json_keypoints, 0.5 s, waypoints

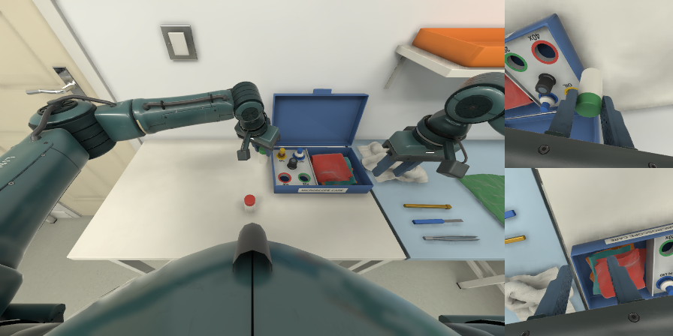R 394 -349 162, 14 1 -99, 0 100 1, 44. L 509 -34 132, 33 -22 -92, 55 83 -1, 29. Base. Head 0 48. Camera 108 0 492, 67 0 -74, 0 -100 0
{"right": {"points": [377.4, -350.2, 280.5, 394.3, -380.8, 161.3, 394.2, -316.5, 162.2]}, "left": {"points": [469.9, -7.7, 241.7, 522.8, -13.8, 131.4, 495.6, -55.0, 131.6]}, "base": [0.0, 0.0, 0.000], "head": [0.000, 0.838]}

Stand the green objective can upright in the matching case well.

{"left": {"points": [438.0, -137.1, 218.5, 488.7, -151.1, 108.2, 458.3, -186.5, 108.6]}, "base": [0.0, 0.1, 0.000], "head": [-0.002, 0.836]}
